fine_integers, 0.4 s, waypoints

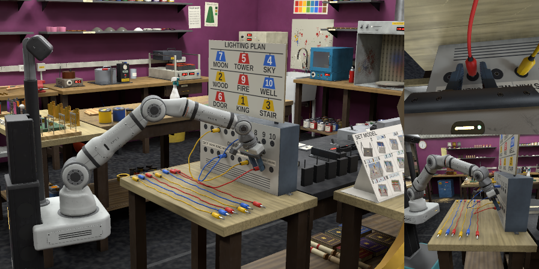R 807 -157 965, 43 11 -89, -25 97 0, 30. Base. Camera -300 -2013 1587, 40 89 -22, 91 -41 0
80741,-15714,96520,-3312,26604,771,3033,0,0,0

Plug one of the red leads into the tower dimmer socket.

80216,-15860,96465,-3085,26059,776,3033,22,0,0
